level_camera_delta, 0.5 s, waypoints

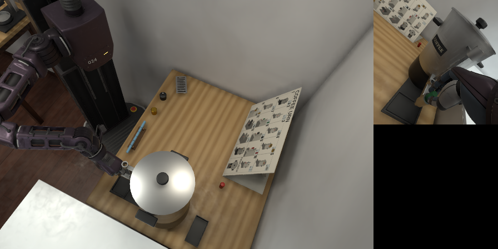R -207 955 311, 0 100 0, 86 1 -51, 8, tips 12 26 104, 20 45 106, 5 48 105, -8 36 47, -18 35 43. Base. Camera 1152, 4 88 47, 100 -5 0

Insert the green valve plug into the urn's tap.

R500500499500500500508t500495500i500504500m500504500r500499500l500500500
